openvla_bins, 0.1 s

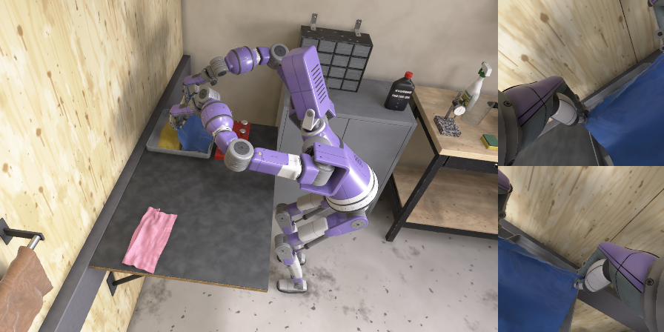R -285 -321 1652, -26 69 67, -96 -26 -10, 0, tips 15 38 125, 23 49 125, 4 48 126, -12 47 122. L -308 -177 1517, -26 69 68, 96 26 10, 0, tips 14 -38 125, 22 -49 125, 4 -51 126, -12 -47 122. Base. Camera 1980, 9 -72 -69

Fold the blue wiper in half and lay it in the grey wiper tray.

130 129 129 128 129 127 1 128 128 128 128 128 128 128 128 128 128 128 128 130 129 129 128 129 127 0 128 128 128 128 128 128 128 128 128 128 128 128 128 128 128
